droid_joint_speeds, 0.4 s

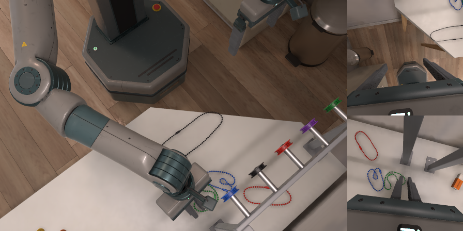R joints 74 35 -71 60 -113 70 -162, 849 -347 19, 37 4 -93, 11 -99 0, 17. L joints 96 20 -88 96 -84 94 -104, 601 41 169, 0 0 -100, 0 -100 0, 128. Torso joints 645. Camera 834 -409 889, -25 19 -95, 63 78 -1

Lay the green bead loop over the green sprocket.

[-0.02, -0.02, 0.00, -0.04, 0.00, -0.03, -0.02, 0.87, 0.00, 0.00, 0.00, -0.01, 0.00, 0.00, -0.01, 0.00, 0.000]
